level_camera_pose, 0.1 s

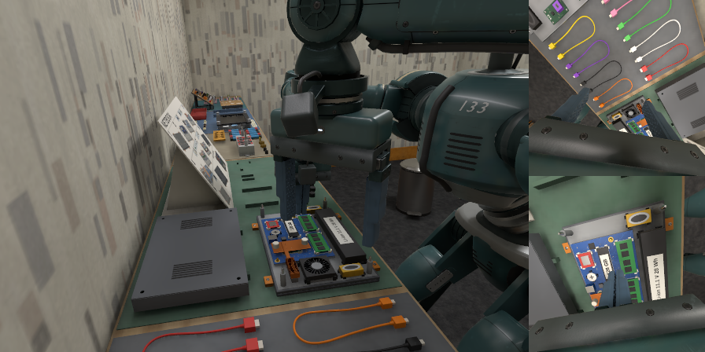R 62 335 639, -5 100 3, 99 5 15, 1. L 59 181 315, 0 100 0, -79 0 62, 90. Base. Camera 407, -2 37 93, 100 5 0
R516584410495600503599505515001 L515545329500600500421500562090 B500500500

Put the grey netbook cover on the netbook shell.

R503584417490599506598509517000 L505550334499600499413499548090
